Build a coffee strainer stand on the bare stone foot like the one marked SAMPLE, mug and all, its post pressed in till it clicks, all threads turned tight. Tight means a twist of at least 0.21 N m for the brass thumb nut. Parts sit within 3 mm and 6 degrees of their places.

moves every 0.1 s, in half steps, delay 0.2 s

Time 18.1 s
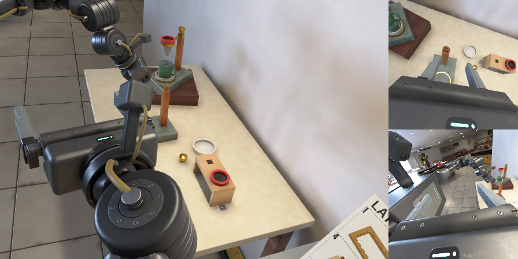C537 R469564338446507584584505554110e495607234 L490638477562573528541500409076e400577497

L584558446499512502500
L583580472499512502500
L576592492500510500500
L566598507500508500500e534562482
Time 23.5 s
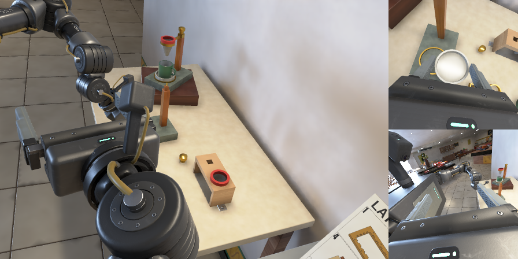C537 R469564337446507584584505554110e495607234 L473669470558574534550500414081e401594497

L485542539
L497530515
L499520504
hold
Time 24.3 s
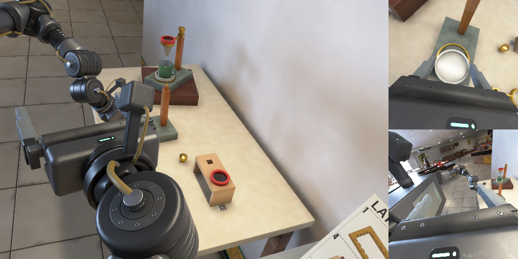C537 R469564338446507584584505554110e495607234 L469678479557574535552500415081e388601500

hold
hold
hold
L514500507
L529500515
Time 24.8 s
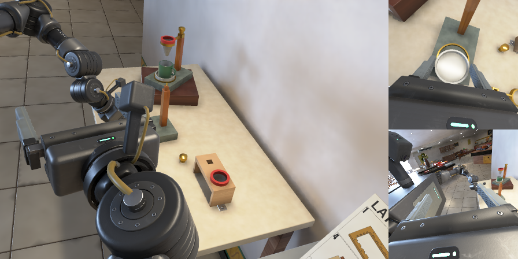C537 R469564338446507584584505554110e495607234 L469678479557574535552500415081e388601500

L531502514e519494496
L520506509
L511508505
L502514504
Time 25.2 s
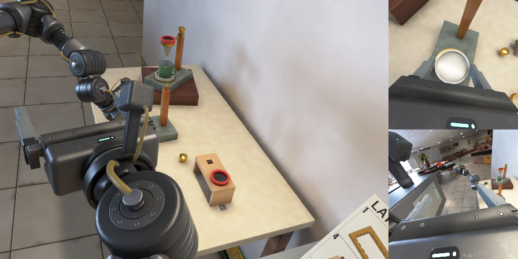C537 R469564338446507584584505554110e495607234 L474678481557574535552500415081e391600499

L500514500
L500514500500500500517
hold
hold
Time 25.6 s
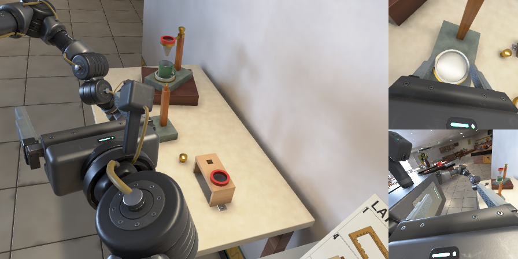C537 R469564338446507584584505554110e495607234 L475681482557574535552500415081e391602499

hold
hold
hold
L482480490
L473458479
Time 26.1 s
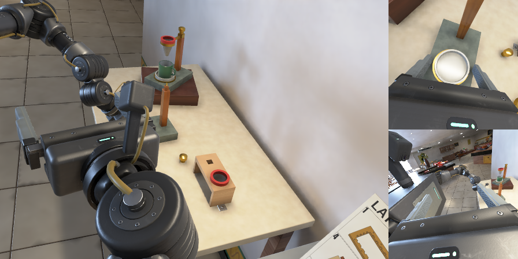C537 R469564338446507584584505554110e495607234 L475682482557574535552500415098e391602499

L489446470
L517452465
L546468444499504502500
L560486420501506503487
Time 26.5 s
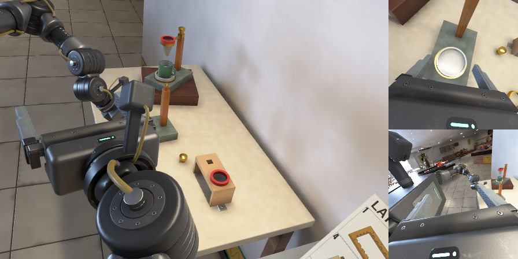C537 R469564338446507584584505554110e495607234 L472674478557574535552500415098e394598499

L557496401501508503500e633490446
L544498387499508502500e638476435
L533496382499508502500e643454417
L528496383499508502500e643434400
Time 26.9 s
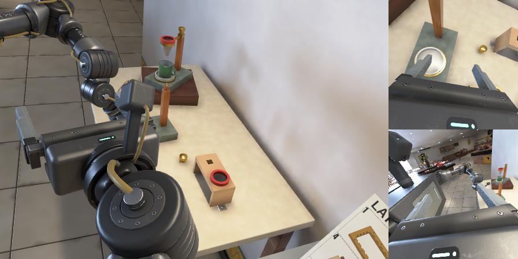C537 R469564338446507584584505554110e495607234 L483671461558575532548500412086e418595489

L526496382501508503500e640426376
L522496384501508503500e626426361
L519496382499508502500e606442357
L516496382499508502500e585450357
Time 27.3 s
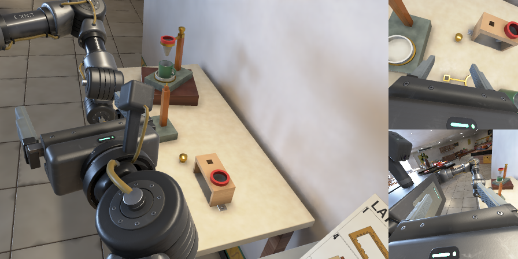C537 R469564338446507584584505554110e495607234 L488670438559576528543500410085e445582466

L511498383499508502500e569460355
L504498381499510502500e556456346
L497496381499508502500e542468349
L492496382502508501500
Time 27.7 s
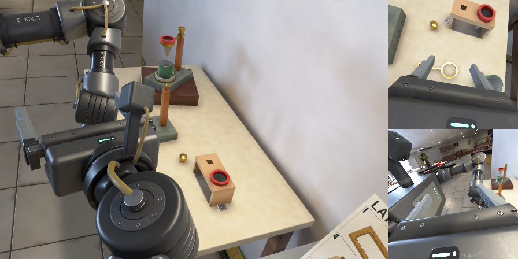C537 R469564338446507584584505554110e495607234 L491670414560576524537500407085e459573436

L484496382499508502500
L480500391499508502500
L493512427
L510526465500504500500
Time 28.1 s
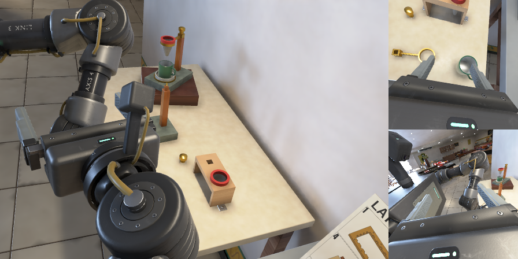C537 R469564337446507584584505554110e495607234 L488669390561577520532500405085e464571411

L517526493
L513518502
hold
hold
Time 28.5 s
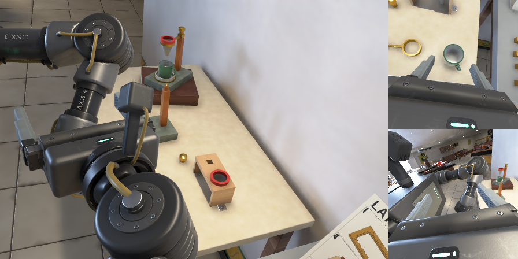C537 R469564337446507584584505554110e495607234 L490673383561577519530500405085e464576408

hold
hold
hold
L513516506
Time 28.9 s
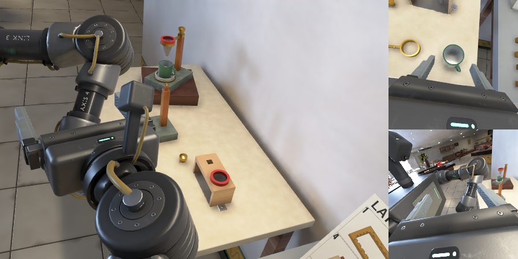C537 R469564337446507584584505554110e495607234 L490674383561577519530500405085e464576408

L525532510
L534542511
L534542511e500542532
L532538510e500552539
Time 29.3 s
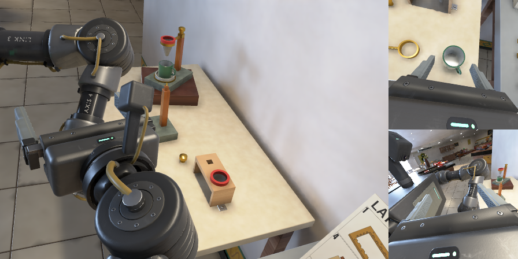C537 R469564337446507584584505554110e495607234 L493678385561577519530500405085e465581411

L525532510500502500500
L515522506
hold
hold
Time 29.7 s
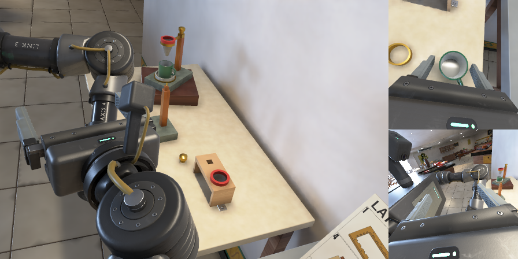C537 R469564338446507584584505554110e495607234 L499685387561577519529500404085e465589417

L498498499500500500460
hold
hold
hold
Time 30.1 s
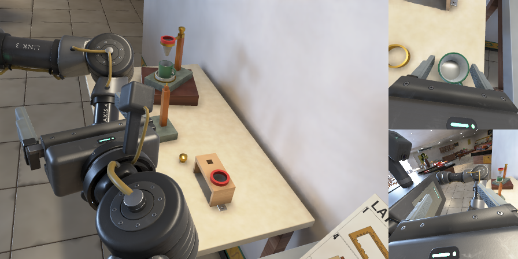C537 R469564337446507584584505554110e495607234 L500686386561577519529500404076e465589417

hold
hold
L500498500
L500484500
L500468500
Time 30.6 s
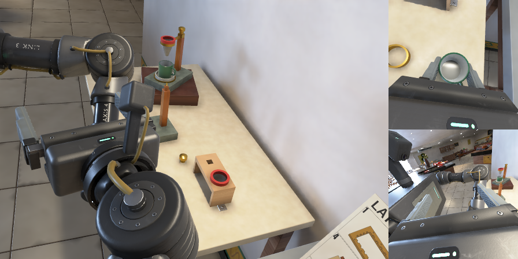C537 R469564337446507584584505554110e495607234 L500686386561577519529500404057e465589417

L499460502
L499464502
L500480500
L500492500
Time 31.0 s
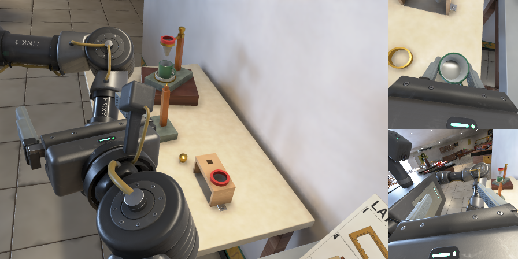C537 R469564337446507584584505554110e495607234 L499680387561577519529500404057e465584418

hold
hold
L493496527500490500500
L486492559500480500500
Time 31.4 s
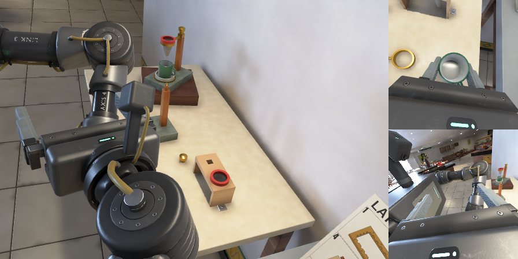C537 R469564337446507584584505554110e495607234 L500678387561577519529500404057e465583418

L477490589500472500500e493482534
L473488605500466500500e491462530
L470486613500464500500e489458534
L470486613500462500500e488472542
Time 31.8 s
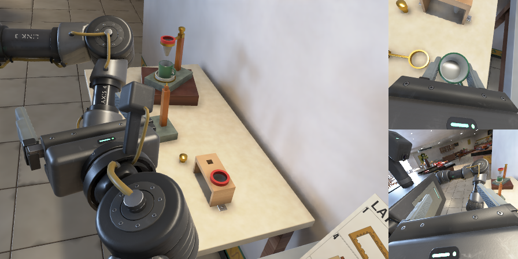C537 R469564338446507584584505554110e495607234 L496677402557577529545500411057e463579424

L468488612502462501500e485480553
L469486615502462501500e483466542
L469486615500462500500e480462542
L468486612500462500500e476470556
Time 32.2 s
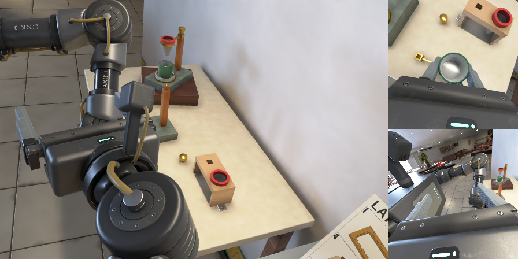C537 R469564338446507584584505554110e495607234 L490674425548577542566500425057e461573433

L468486609500464500500e473484564
L468486612500464500500e469486566
L468486612500464500500
L468486609500462500500e459496576
